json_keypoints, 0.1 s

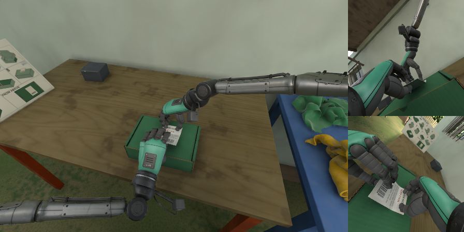R 524 8 874, 1 3 -100, 34 94 3, 30, tips 15 24 124, 21 69 125, 4 70 126, -12 70 121, -27 72 109. L 448 27 896, 86 -21 -47, -46 10 -88, 18, tips 15 -30 124, 21 -63 125, 4 -63 126, -13 -64 122, -27 -66 109. Base. Head 0 40. Camera 123 0 1334, 71 0 -71, 0 -100 0
{"right": {"points": [522.7, 4.5, 994.2, 515.8, -15.3, 873.5, 532.9, 31.5, 875.1], "thumb": [15.2, 24.4, 124.2], "index": [20.9, 68.8, 125.2], "middle": [3.9, 69.7, 125.5], "ring": [-12.3, 69.7, 121.4], "little": [-27.4, 72.1, 109.1]}, "left": {"points": [344.9, 52.3, 952.6, 438.8, 29.1, 879.3, 456.2, 25.2, 912.4], "thumb": [15.2, -30.4, 124.4], "index": [21.3, -62.7, 125.2], "middle": [4.3, -63.2, 125.6], "ring": [-12.8, -63.9, 121.8], "little": [-27.2, -66.2, 109.3]}, "base": [0.0, 0.0, 0.000], "head": [-0.001, 0.697]}

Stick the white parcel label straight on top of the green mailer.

{"right": {"points": [522.5, 3.3, 987.7, 515.8, -15.9, 866.9, 532.7, 30.9, 868.7], "thumb": [13.7, 24.4, 124.6], "index": [20.9, 69.0, 125.2], "middle": [3.9, 69.9, 125.0], "ring": [-12.4, 70.2, 121.4], "little": [-27.4, 71.5, 109.1]}, "left": {"points": [336.6, 53.3, 952.4, 430.2, 30.2, 878.5, 448.0, 26.1, 912.4], "thumb": [15.2, -29.4, 124.4], "index": [21.3, -62.8, 125.2], "middle": [4.3, -63.1, 125.7], "ring": [-12.3, -63.4, 121.7], "little": [-27.2, -66.3, 109.3]}, "base": [0.1, 0.1, 0.000], "head": [0.001, 0.698]}
